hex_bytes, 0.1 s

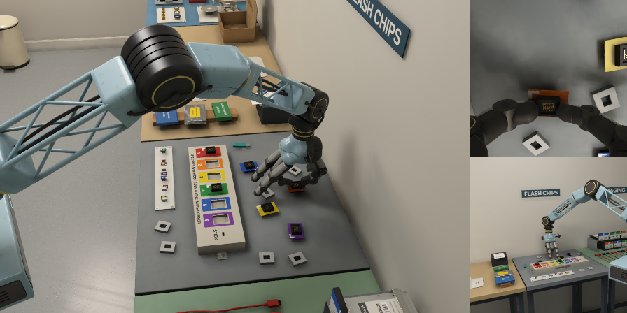R 185 866 963, 0 100 0, -99 0 -11, 22, tips 0 -25 158, 30 116 164, 0 21 160, -30 116 164. Camera 899, 1 62 78, 100 -1 0

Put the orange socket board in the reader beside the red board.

7CE8937AD8037FB9D0F3C8008008008007E78118008008008007DF813
